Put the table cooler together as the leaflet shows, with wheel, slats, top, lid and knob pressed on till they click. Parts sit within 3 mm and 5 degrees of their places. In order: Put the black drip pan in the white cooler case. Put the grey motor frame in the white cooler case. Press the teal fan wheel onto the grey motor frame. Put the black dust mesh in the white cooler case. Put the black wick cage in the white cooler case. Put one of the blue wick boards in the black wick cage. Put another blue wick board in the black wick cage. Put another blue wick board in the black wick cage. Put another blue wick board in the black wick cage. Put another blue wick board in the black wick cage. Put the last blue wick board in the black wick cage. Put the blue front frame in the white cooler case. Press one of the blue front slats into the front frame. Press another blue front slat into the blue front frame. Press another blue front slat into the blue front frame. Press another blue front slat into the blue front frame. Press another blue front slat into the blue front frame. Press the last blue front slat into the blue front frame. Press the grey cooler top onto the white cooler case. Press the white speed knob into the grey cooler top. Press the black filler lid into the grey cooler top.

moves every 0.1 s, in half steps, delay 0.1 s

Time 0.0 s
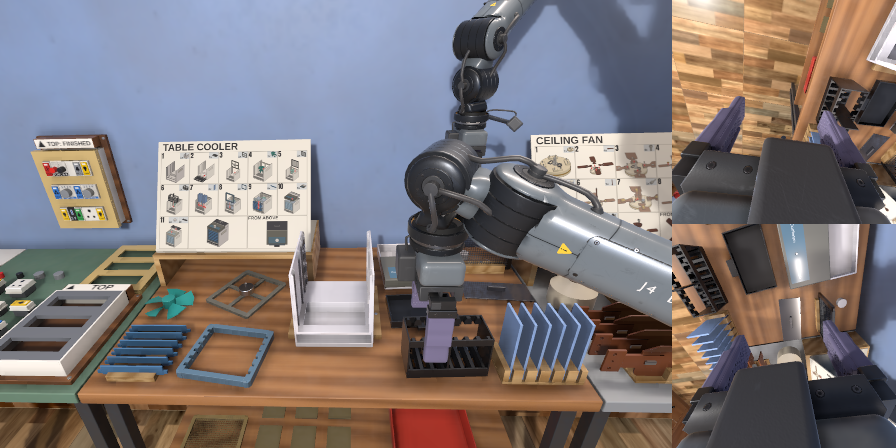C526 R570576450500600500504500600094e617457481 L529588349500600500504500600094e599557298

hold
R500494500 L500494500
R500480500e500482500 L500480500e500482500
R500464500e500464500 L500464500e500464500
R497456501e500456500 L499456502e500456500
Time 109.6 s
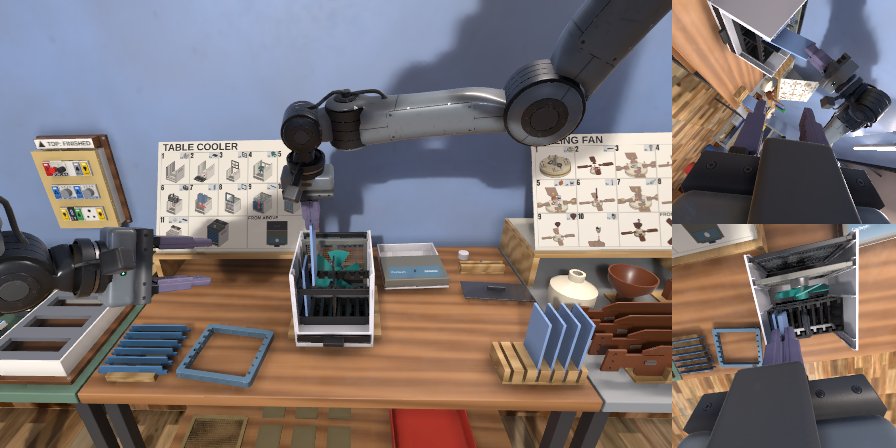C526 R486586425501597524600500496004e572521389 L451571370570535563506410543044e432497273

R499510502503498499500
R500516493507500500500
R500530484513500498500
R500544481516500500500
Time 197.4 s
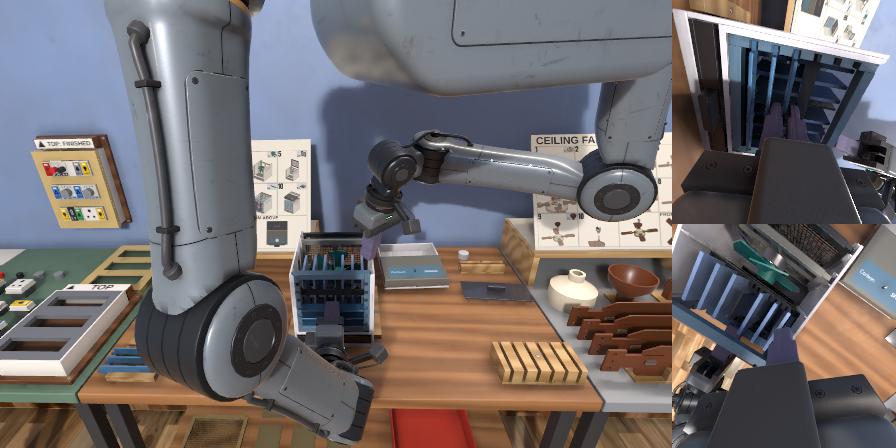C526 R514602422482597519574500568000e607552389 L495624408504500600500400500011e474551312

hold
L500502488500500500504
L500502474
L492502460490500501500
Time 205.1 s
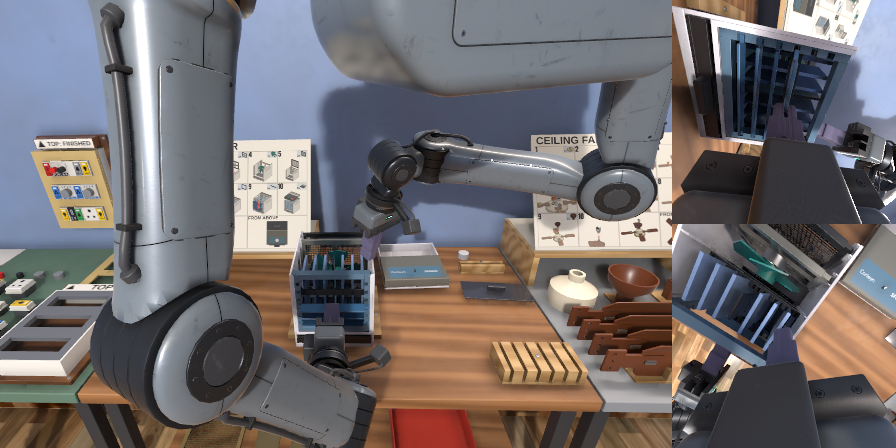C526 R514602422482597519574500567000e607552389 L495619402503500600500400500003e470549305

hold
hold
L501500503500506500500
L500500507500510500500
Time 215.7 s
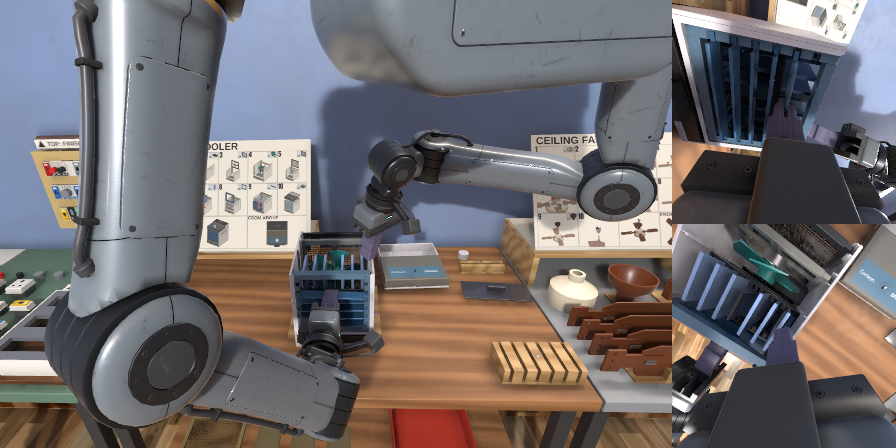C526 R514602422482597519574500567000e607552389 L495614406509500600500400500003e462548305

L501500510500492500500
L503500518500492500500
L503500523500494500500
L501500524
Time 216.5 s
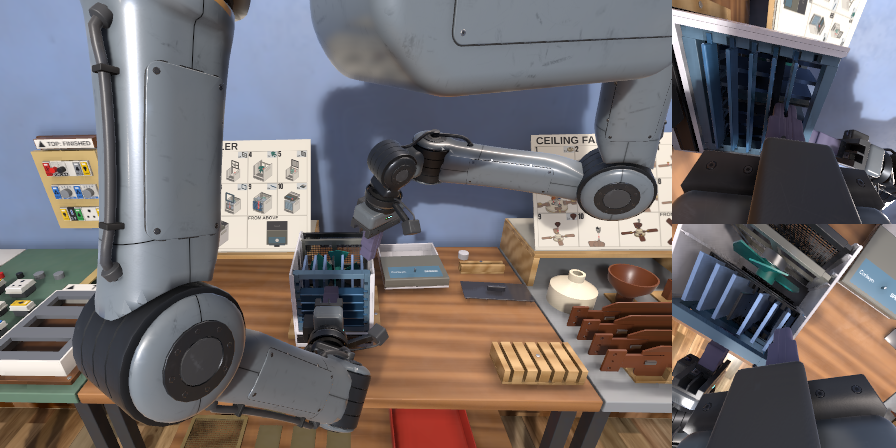C526 R514602422482596520574500568000e607552389 L495614408504499600500400499003e466549305

L499500490
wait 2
L501500491500500500510
L501500491500502500508
hold
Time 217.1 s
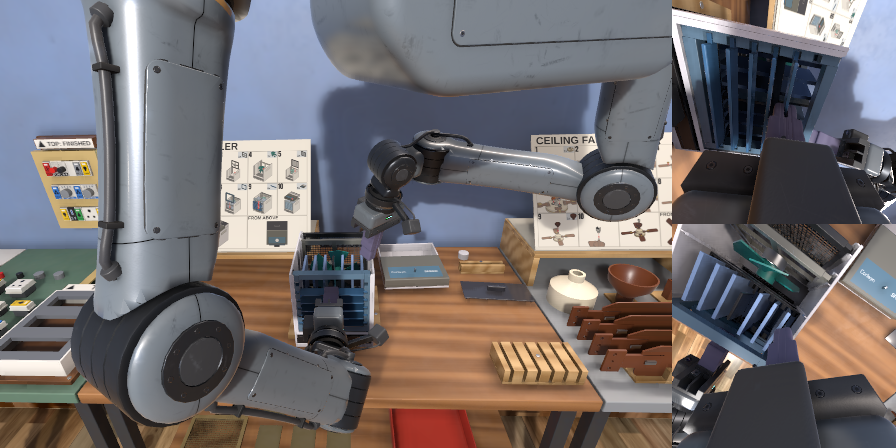C526 R514602422482597519574500568000e607552389 L495614408503500600500400500003e466548305

hold
L500502493500500500500
hold
L501500491500500500504
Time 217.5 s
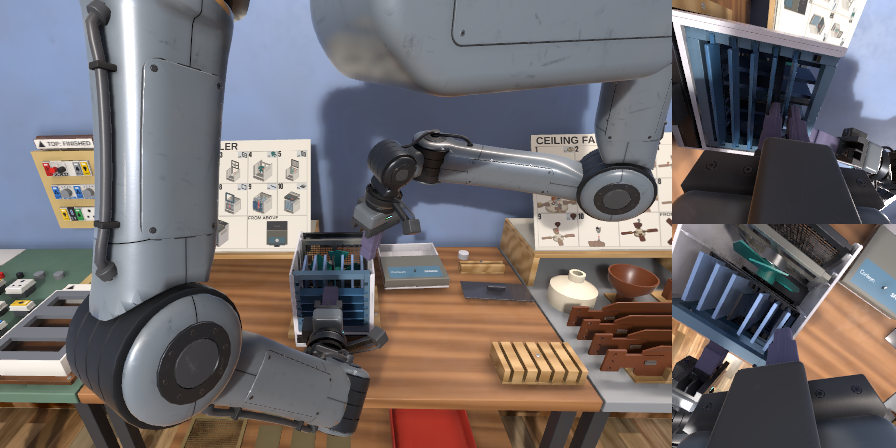C526 R514602422482597519574500567000e607552389 L495614407504500600500400500011e466548305

L500500474
L492502455491500499500
L479506443476500501500e443470456
L460504438466500502500
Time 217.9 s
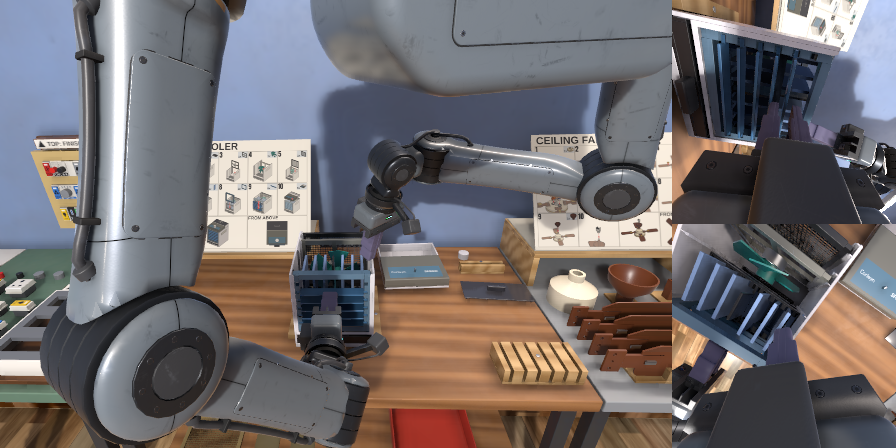C526 R514602422482597519574500567000e607552389 L494615401504505600500400505015e464546301

L443502444464500501500
L429500452464500501500
L415498462464500501500
L409500472464502501500
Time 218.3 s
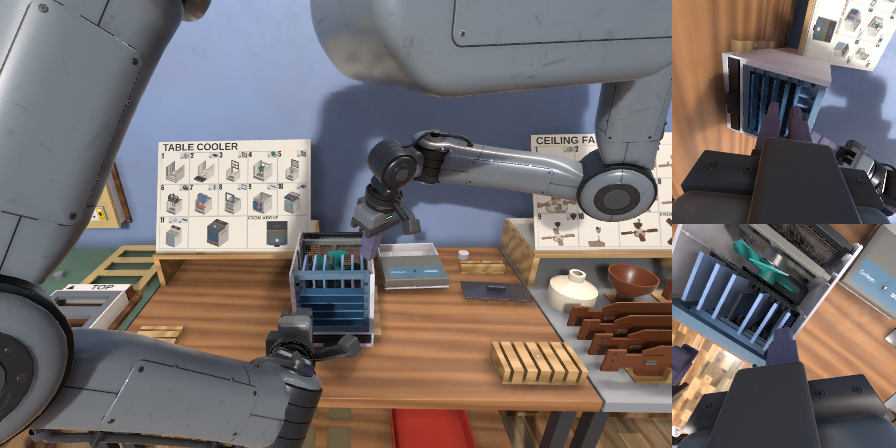C526 R514602422482597519574500567000e607552389 L477615388503535593502407535015e440532289

L404502484464502501500e404436504
L402502492464500501500e408436516
L401502498464500501500e415436523
L398504501464500501500e421436529
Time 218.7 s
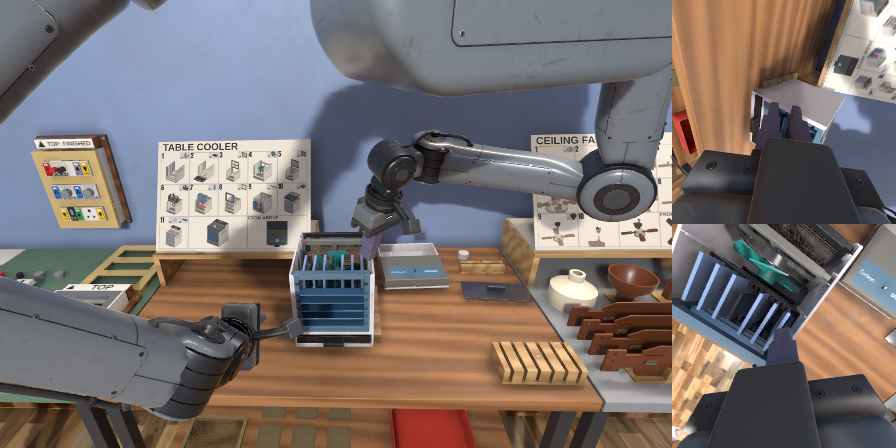C526 R514602422482597519574500568000e607552389 L456615386504560580503420560015e421518292

L398504501464500501500e427436535
L402506503464500501500
L404510504461500502500
L405512505461500502500
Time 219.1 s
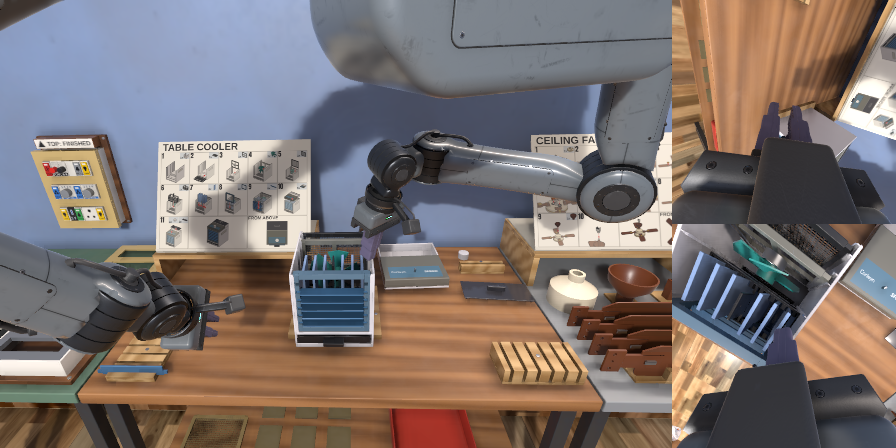C526 R514602422482597519574500567000e607553389 L434617387503579561503439579015e407505300

L403514506464500501500
L403516506464500501500
L405516505461502502500
L411522507461502502500
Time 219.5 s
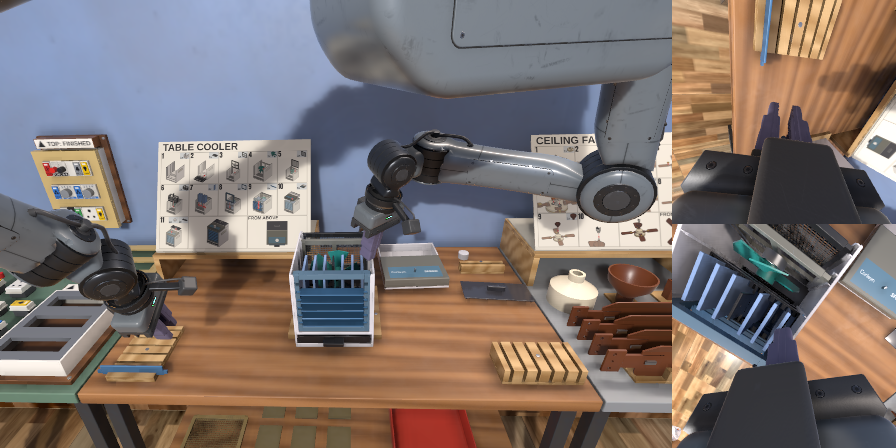C526 R514602422482597519574500567000e607553389 L412620388501593537505463593015e402503308

L416528507462500500500
L428538507462500500500
L439548507464500501500
L464550506471500501500
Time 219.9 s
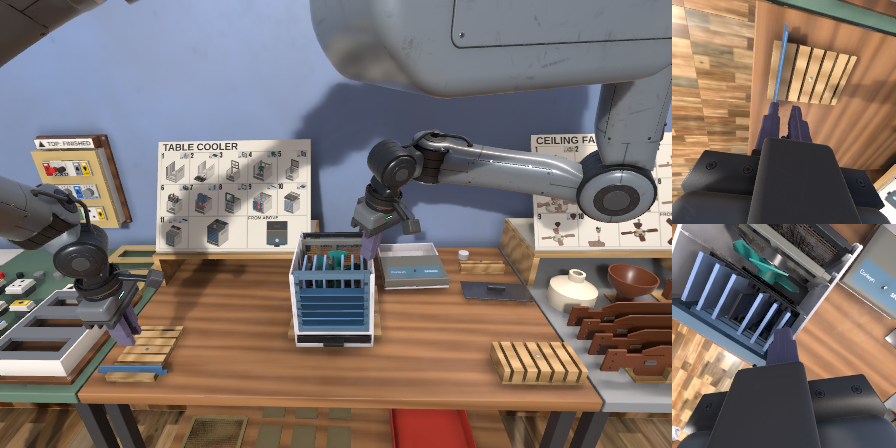C526 R514602422482597519574500567000e606553389 L395627390500599510504490599015e405515322

L486540501481502500500
L497526498488502500500
L501512498
hold
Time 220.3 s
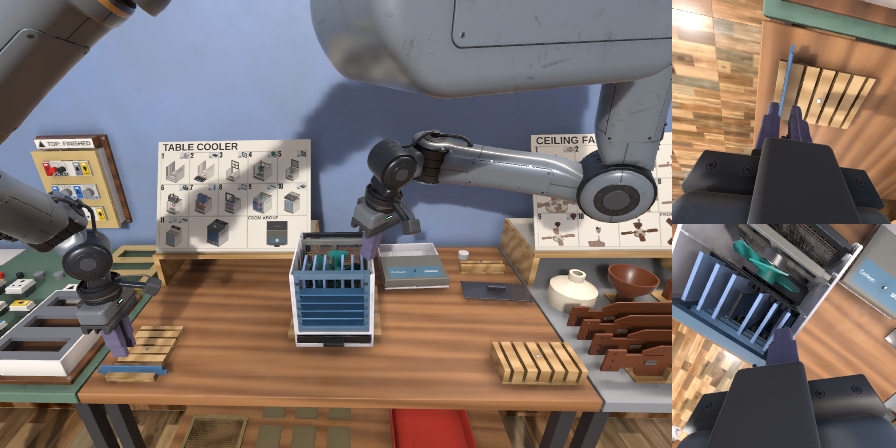C526 R514602422482597519574500567000e607553389 L393633390500600501505499600015e407520331

hold
hold
hold
L501538498
L499572497497500501500e526532537
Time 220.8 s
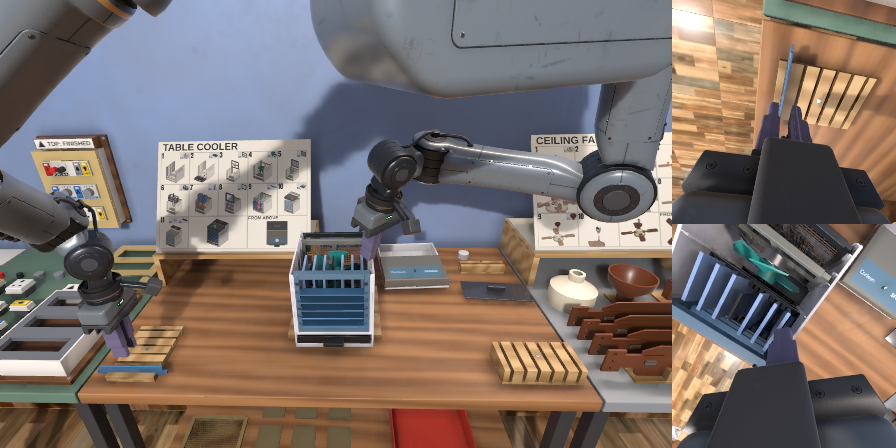C526 R514602422483597519574500567000e607553389 L393636390500600500505500600015e408522332

L504562498
L500534500
L499516497
hold
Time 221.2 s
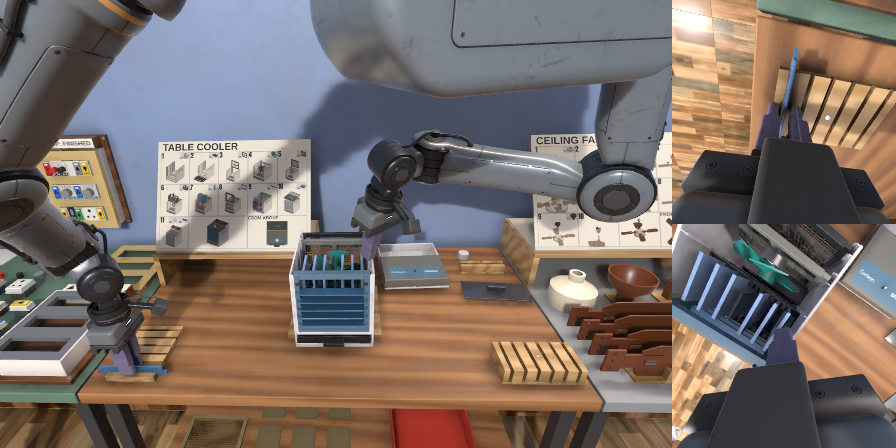C526 R514602422482597519574500567000e607553389 L393646390500600499505501600015e412526338

hold
L499500497500500500485
hold
L501500498
hold
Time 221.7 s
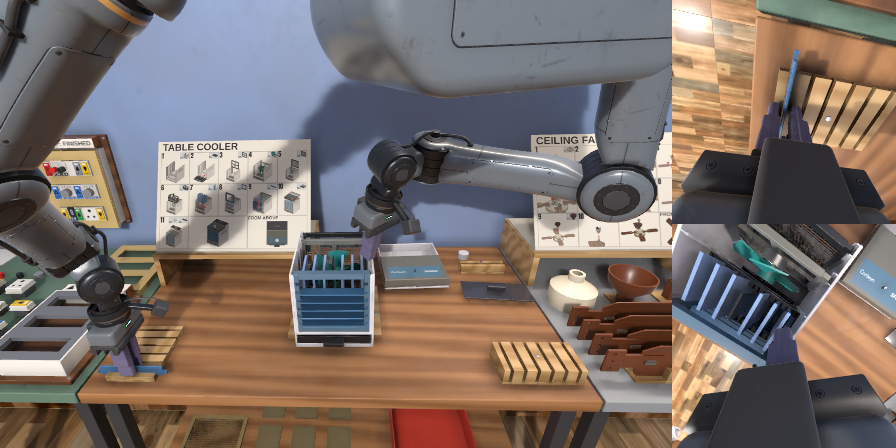C526 R514602422482597519574500567000e607553389 L393646390500600499505501600007e412526337

hold
hold
L501498498
L503484499503500499500
L506468499507500500500
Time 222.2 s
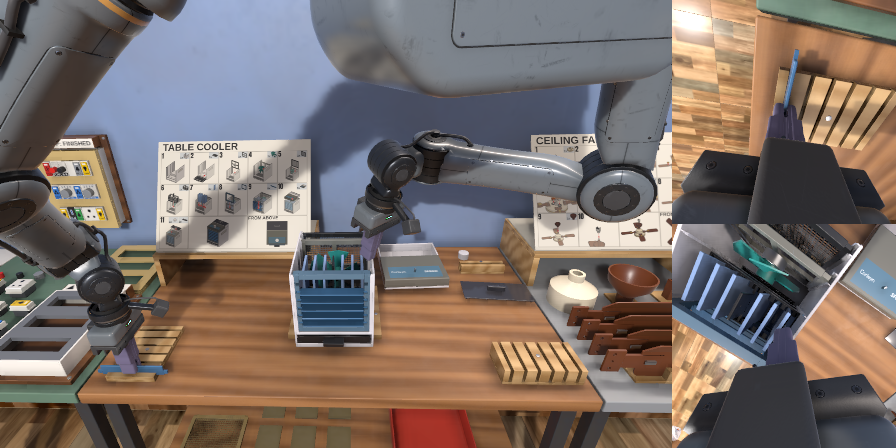C526 R514602422482597519574500567000e607553389 L393645390500600500505500600003e411526336

L519456500519500500500
L538454500529498499500
L559456496536500499500
L573458496539500498500
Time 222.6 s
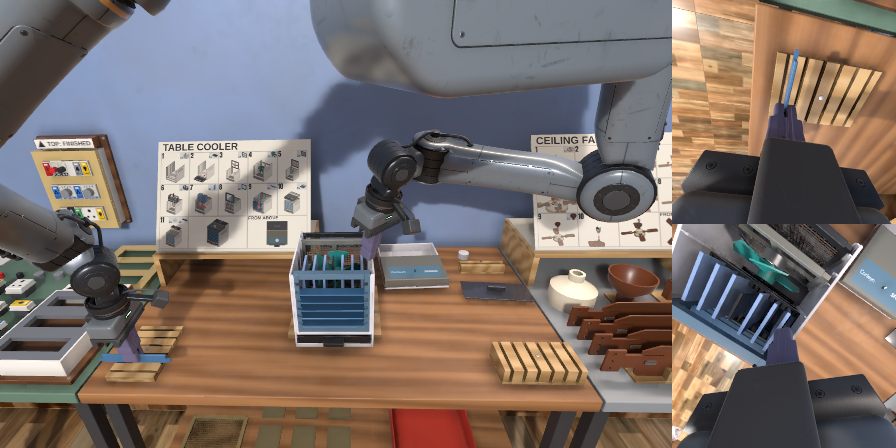C526 R514602422482597519574500567000e607553389 L397637390500599512504488599003e408520324

L584460493540500496500
L593462494540500496500e496458441
L600464491537500497500e503470450
L602464490537500497500e512488453
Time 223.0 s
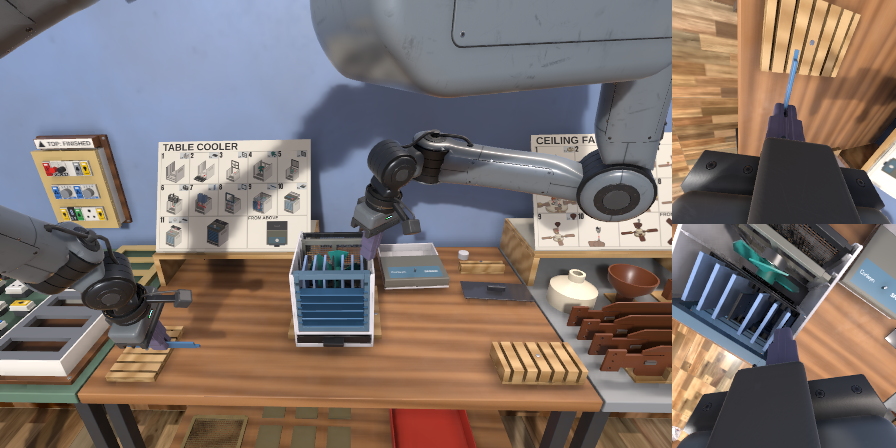C526 R514602422482597519574500567000e607552389 L418627389502590543504457590003e406509305

L604468491538500500500e524506456
L605470494538500500500
L606474495539500498500
L604478495539500498500
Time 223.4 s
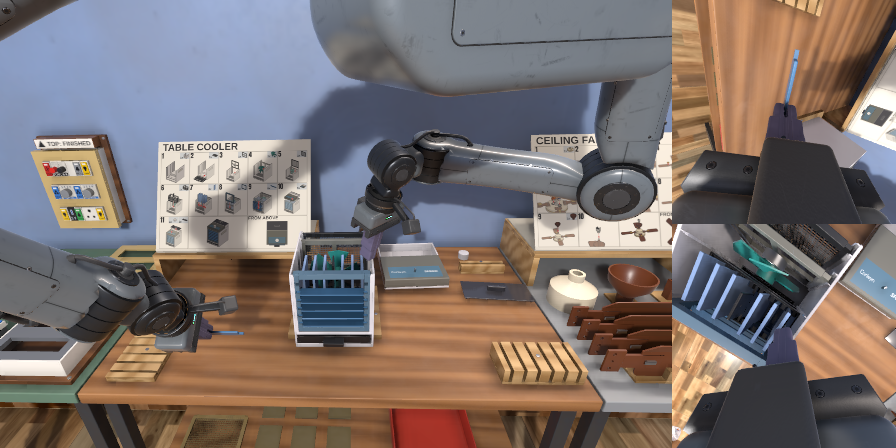C526 R514602422482597519574500567000e607552389 L441619388503575566503434575003e413513296

L604484495538498500500
L604486498538498500500
L605488501539500498500
L603488504539500498500
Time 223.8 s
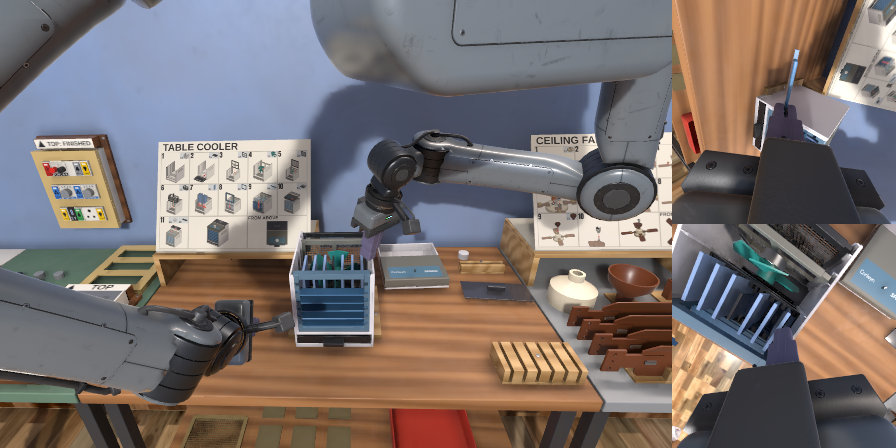C526 R514602422482597519574500567000e607552389 L464616387503554584502416553003e430525289

L601488511538500500500e585558498
L595486518536500499500e583556511
L583484530537500497500e582552520
L572484539537500497500e578550529
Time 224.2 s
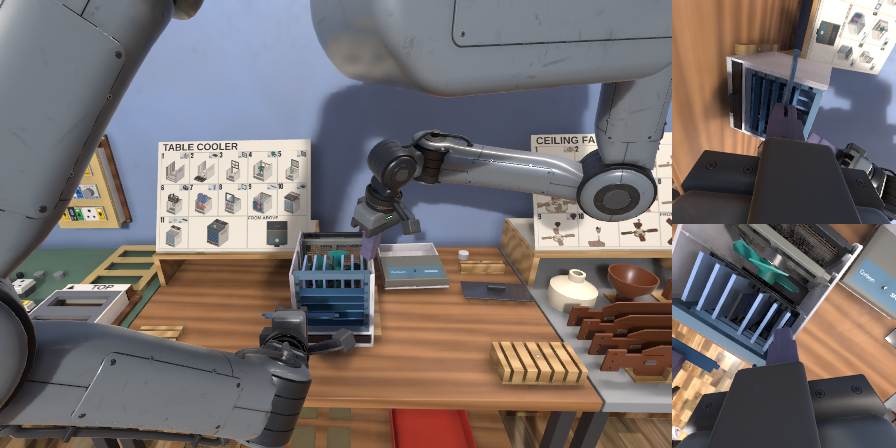C526 R514602422482597519574500567000e607552389 L485613390504527596501404527003e449537291

L552488546536500499500
L530490542532500498500
L513492532520500498500
L505496519509500501500
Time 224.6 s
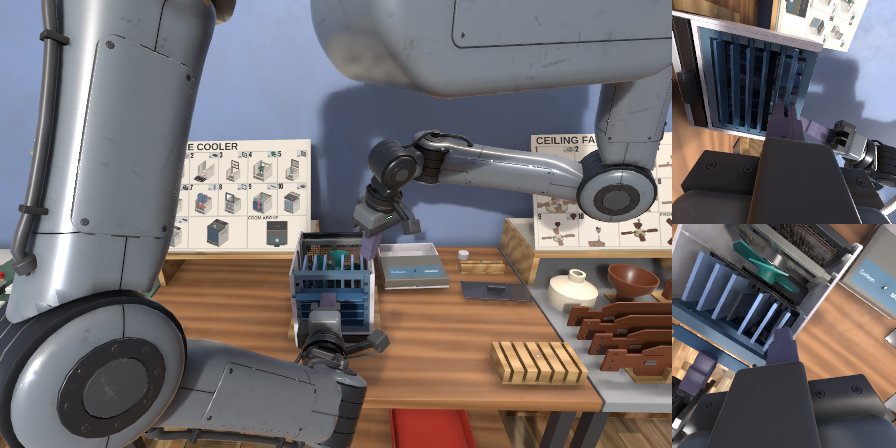C526 R514602422482597519574500567000e607553389 L495610400504502600500400502003e462545298

L500500507
hold
hold
L500500504501506498500
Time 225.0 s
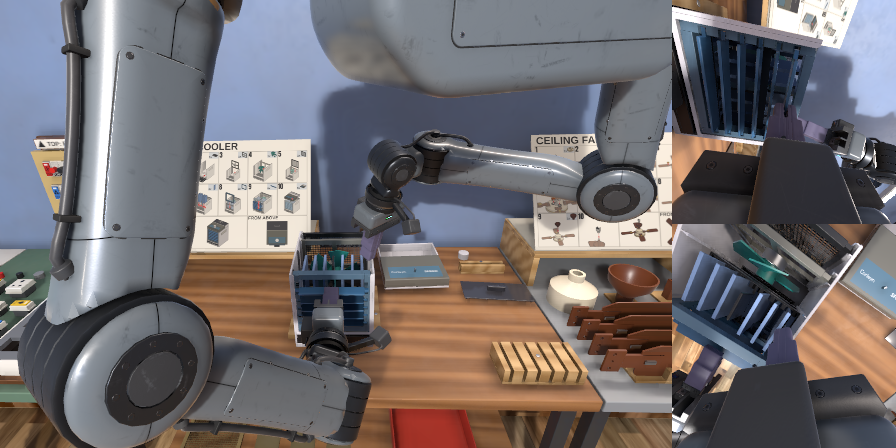C526 R514602422482597519574500567000e607553389 L495610402504500600500400500003e462545299

L499498509501512498500
L500498512
L501500510
L501502510
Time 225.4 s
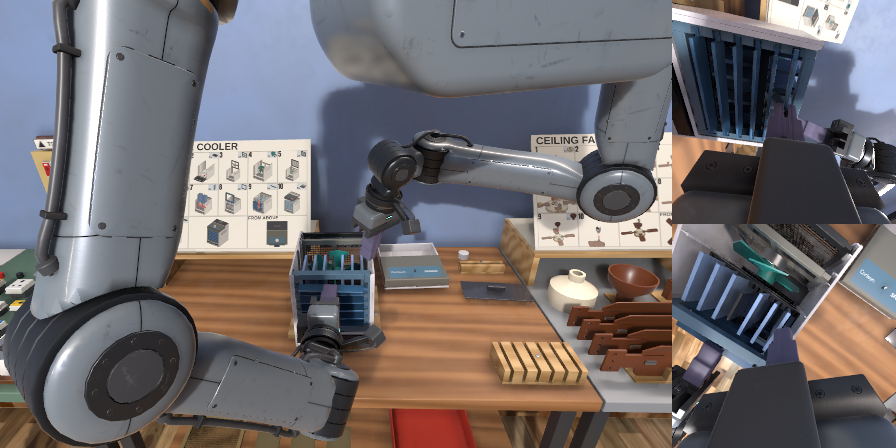C526 R514602422482597519574500567000e607553389 L495609404509499600499400499003e459546301

L496502507
L499500506500498500500
L501500510500494500500
L501500517500492500500
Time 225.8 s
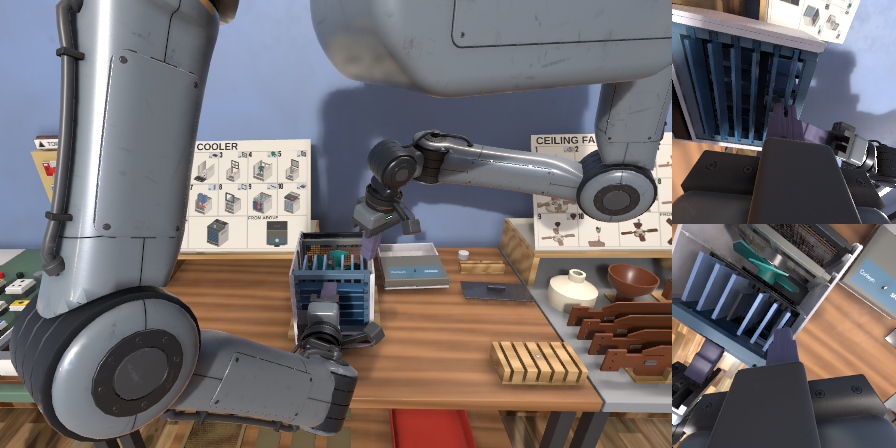C526 R514602422482597519574500567000e607553389 L495609406508499600499400499003e460546302

L503500523500494500500
L501500524
L500500526
L499500509
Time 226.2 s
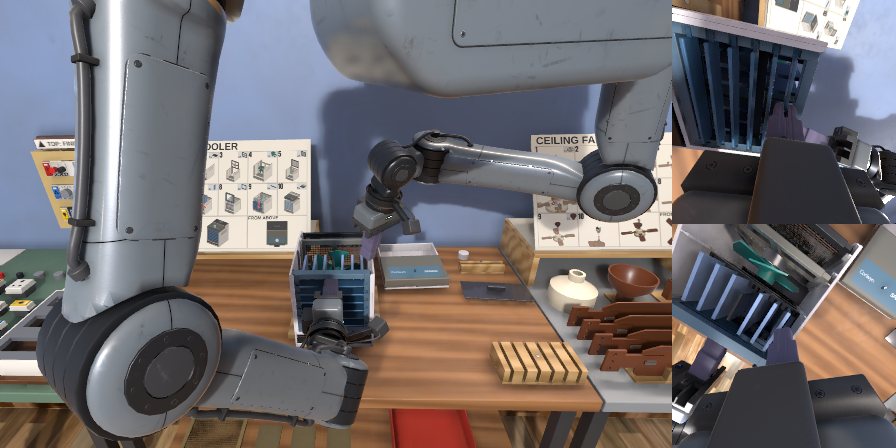C526 R514602422483596520574500567000e607552390 L495609408504499600500400499003e463547303

L498500492
L498502487
hold
hold
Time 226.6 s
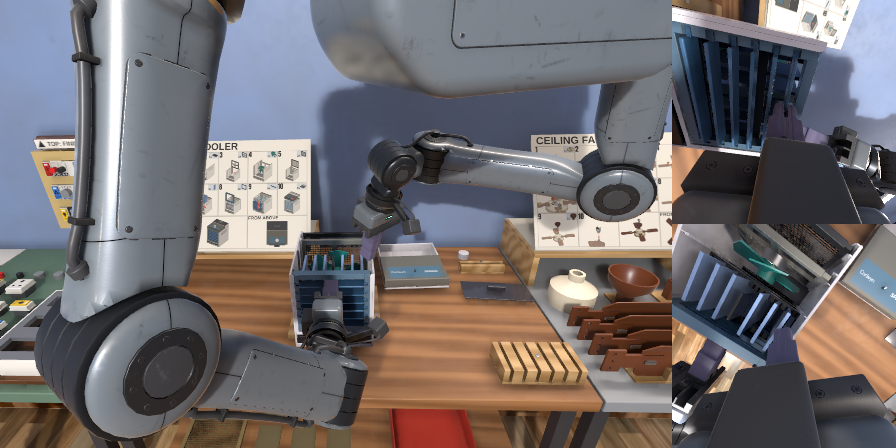C526 R514602422482597519574500568000e607553389 L495609407504499600499400499003e462547302

R503494499500500500524 L499502494
R507478504500502500500 L499502497499500502510
R528468531500512500500 L499502497499500502508
R555474559500522500500
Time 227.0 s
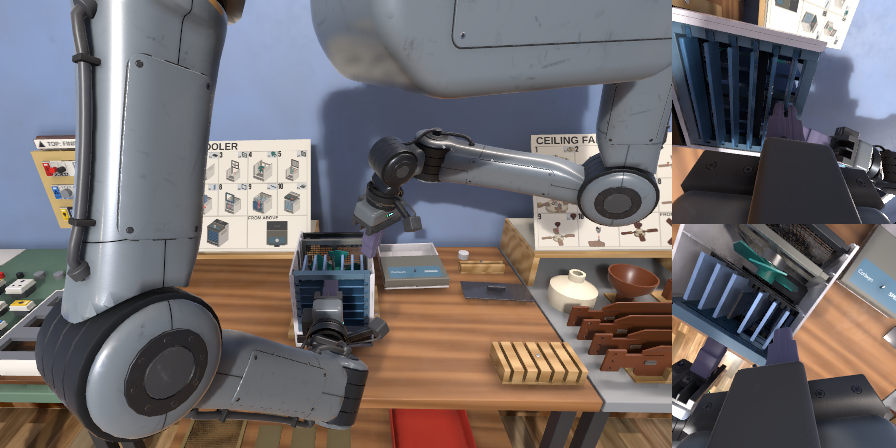C526 R515599423483597519575500566000e605554381 L495609407504499600500400499003e462547302

R570492573500528500500
R576506579500534500500
R575516581501534498500
R574524578501530498500
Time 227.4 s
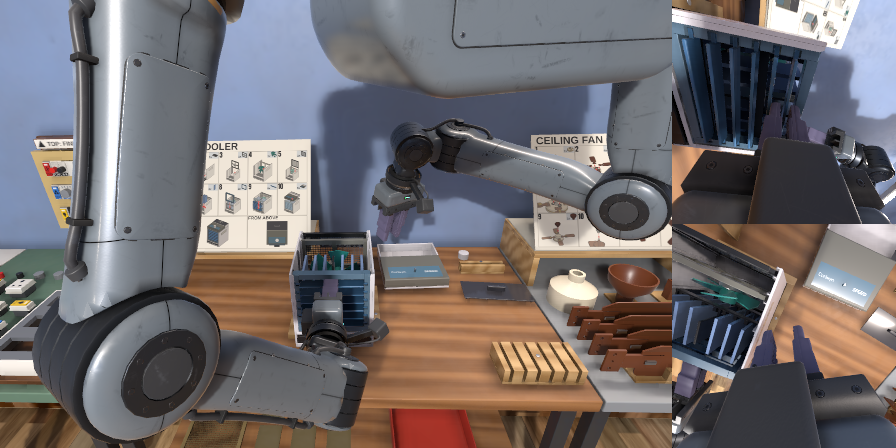C526 R528597437487597522586501551024e605553375 L495609407504499600500400499011e462547302

R572532577502524501500
R569538575502520501500e529492534 L501500498
R567544574501516498500e533490546 L500500481500502500500
R566548573501514498500e534490544 L495500462501506498500
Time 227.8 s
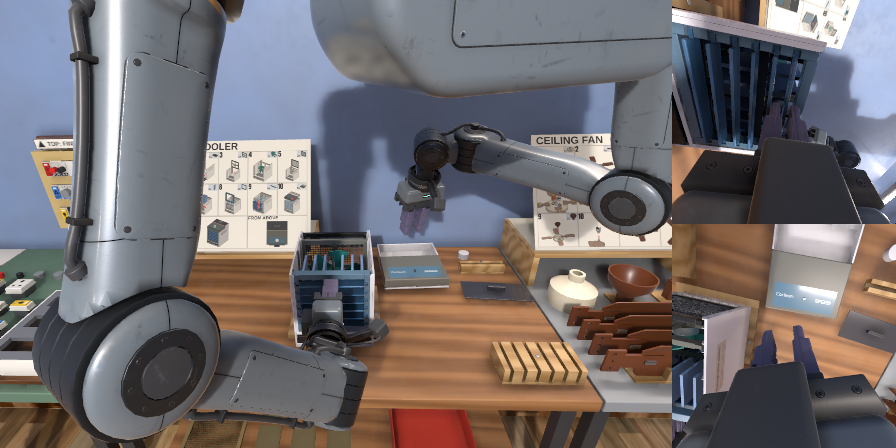C526 R546605456492597524595500532024e611552382 L495609406504499600500400499011e462546301

R564552567500512500500e532490543 L481498439501518498500
R561554568500512500500 L468494426501532498500
R556556569502516501500 L443492432503538499500
R553560570502520501500 L427492439504538498500e400456502
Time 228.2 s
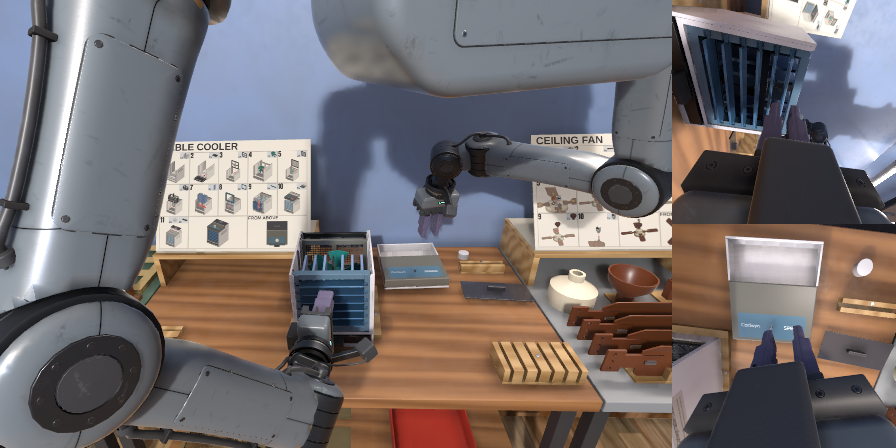C526 R560617472495597525598500522024e616549392 L490608392521499598499400499011e446539295

R548562567500524500500 L419494445504538498500e408458512
R539560559500526500500 L414496449506538499500
R523550540502520501500 L411498450504538498500
R511536521502512501500 L413502451503538499500
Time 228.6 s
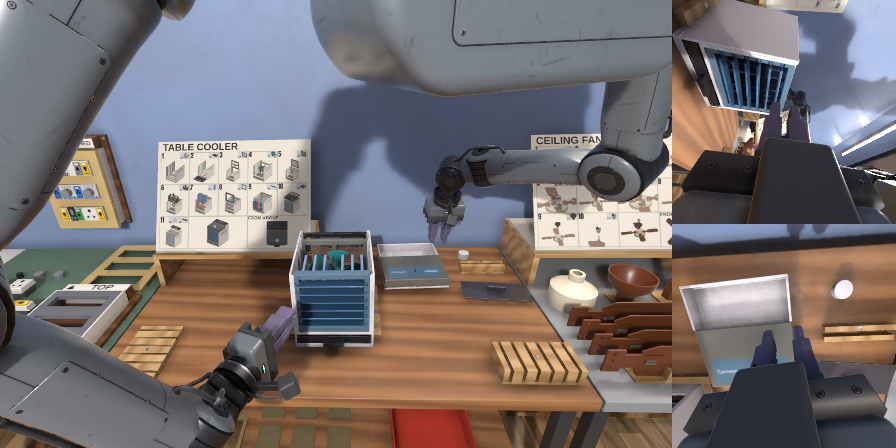C526 R569630486499597525600500504024e614548401 L472607380548496588497400497011e429530298

R505518508 L412504456503538499500
L417504463504534498500
L440504475503524499500
L468504487501516498500
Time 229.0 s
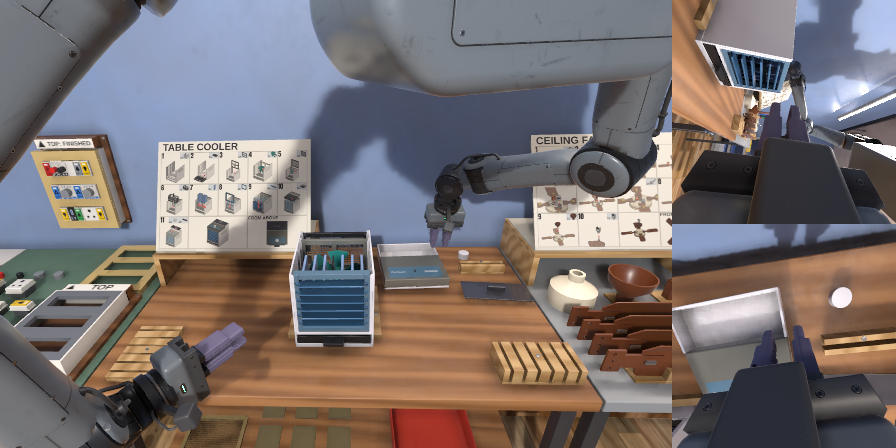C526 R570634488499597526600501501024e614548402 L453608371569494572495400496011e421527304

L489502495
L498500499500502500500
hold
hold
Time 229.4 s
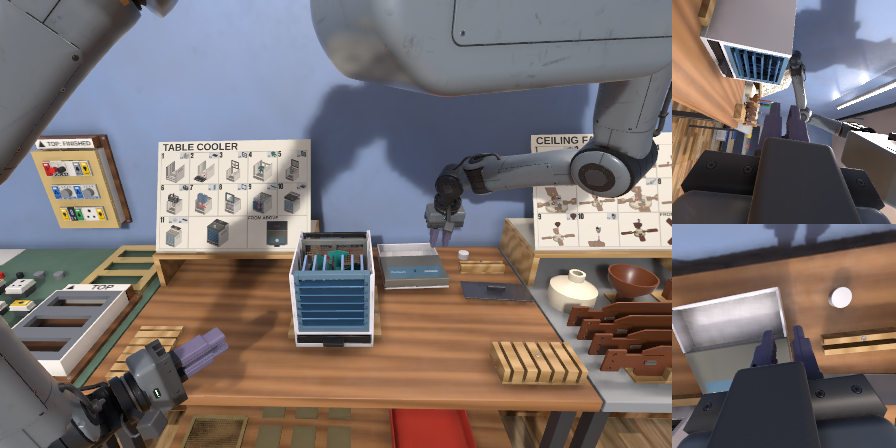C526 R571634487499597526600500501024e614548402 L450608370573493569494400496011e421527305

hold
hold
R498502499
L501500503
R498500499
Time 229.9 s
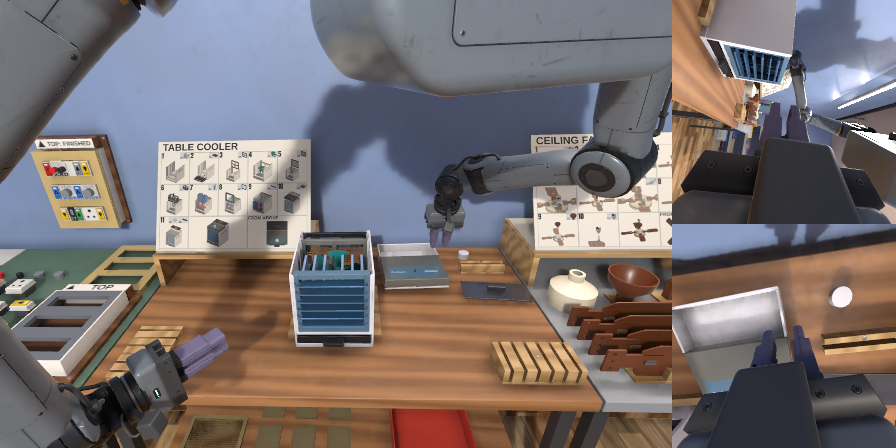C526 R570634487499597526600500501024e614548402 L450608370572493569494400496011e421528305

hold
R501500498
hold
R501514506
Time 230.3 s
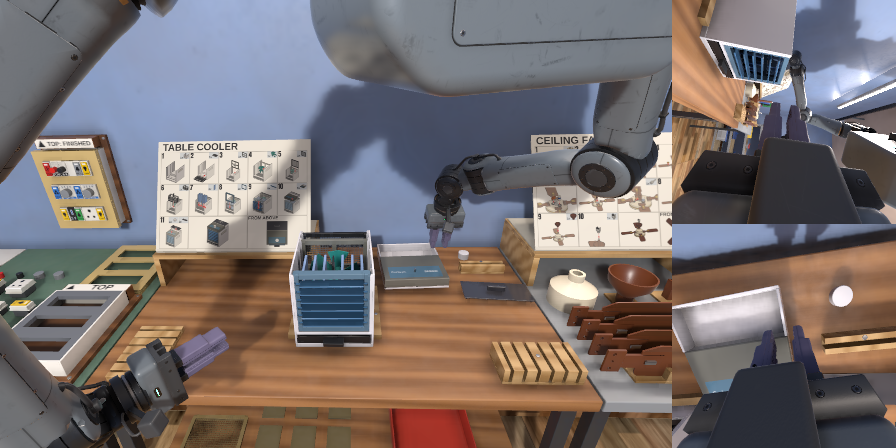C526 R570634487499597526600500501024e614548402 L451608370572493569494400496011e421528306

R502536513498500499500
R501548514
R499544513
R499532509
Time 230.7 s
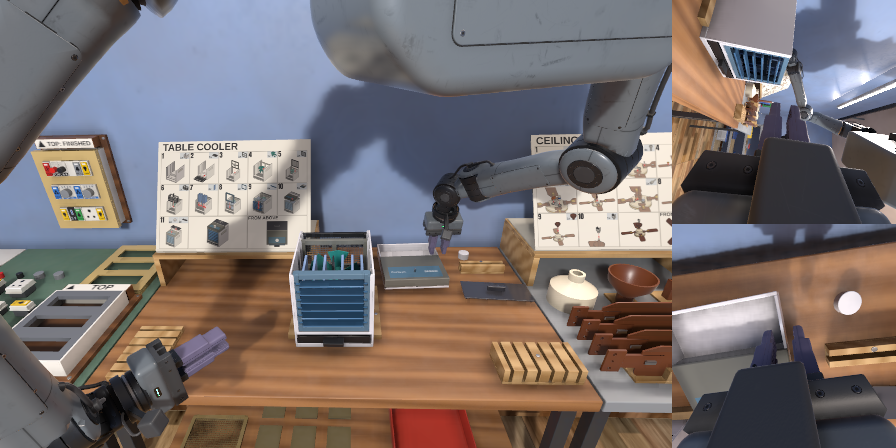C526 R570643490500597525600500501024e609547407 L450608370572493569494400496011e421528306

R500522504
R501512503
hold
hold
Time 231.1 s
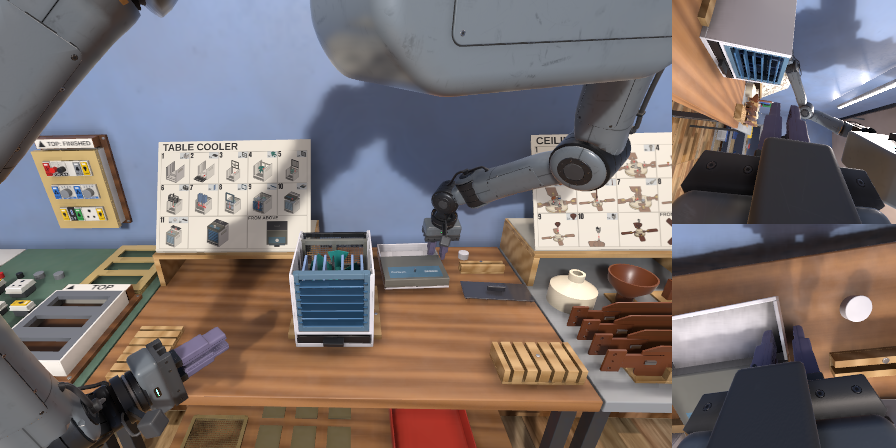C526 R570646491500597525600500501024e608547409 L451608370572493569494400496011e421528306

R500500500501500498476
hold
R500500500500500500500
hold
